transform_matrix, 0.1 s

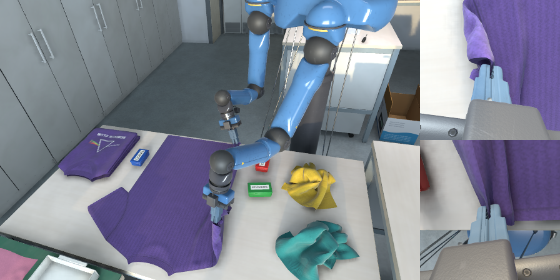R 348 37 846, -7 44 -90, 71 -61 -36, 4. L 630 447 912, 22 14 -97, 54 -84 0, 3. Base. Camera 809 986 1713, -25 -74 -63, -92 39 -8
right matrix: 0.705 0.706 -0.071 0.348 0.658 -0.613 0.438 0.037 0.265 -0.355 -0.896 0.846; gripper: 0.004
left matrix: 0.813 0.540 0.217 0.630 0.522 -0.842 0.137 0.447 0.257 0.002 -0.967 0.912; gripper: 0.003
base: 0.000 0.000 0.000

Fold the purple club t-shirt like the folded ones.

right matrix: 0.712 0.695 -0.096 0.352 0.651 -0.604 0.459 0.033 0.261 -0.389 -0.883 0.847; gripper: 0.001
left matrix: 0.805 0.547 0.229 0.644 0.527 -0.837 0.149 0.435 0.273 0.001 -0.962 0.922; gripper: 0.000
